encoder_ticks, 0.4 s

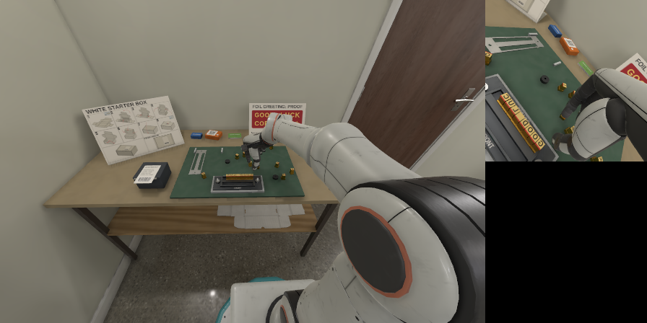R joints -3 -3 114 10 38 -41, 605 84 94, 5 -1 -100, 94 35 4, 18, tips 21 39 177, 22 95 178, 9 62 106, -14 57 93, -31 55 85. Torso joints 313. Base. Head -3 40. Camera 26 153 590, 77 -3 -64, -4 -100 0
2019,2010,3347,2158,2476,1581,18,21,39,177,22,95,178,9,62,106,-14,57,93,-31,55,85,313,0,0,2048,2019,2502

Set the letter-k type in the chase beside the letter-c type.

2163,2115,3228,2308,2673,1124,18,22,39,177,21,94,178,8,62,105,-14,57,93,-30,55,85,313,0,0,2048,2019,2502
